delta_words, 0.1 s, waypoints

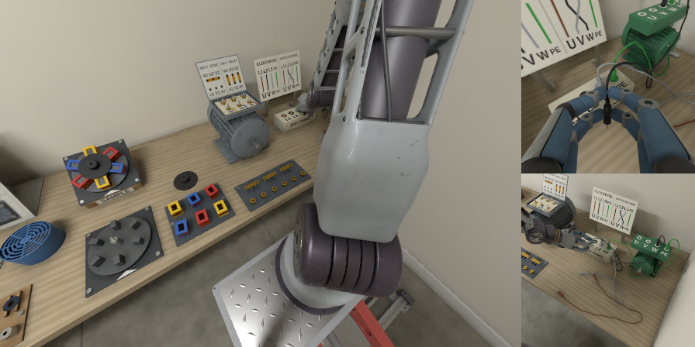R 200 405 708, 7 61 79, 100 -1 -8, 0, tips 19 -8 147, 18 8 147, -18 10 146, -18 -13 146. Base. Camera 525, 0 78 63, 100 0 0

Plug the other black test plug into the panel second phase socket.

R left 19 up 7 away 15 tipaway 9 ccw 4 tipright 1t500512495i500482492m500485494r500515494 B500500500
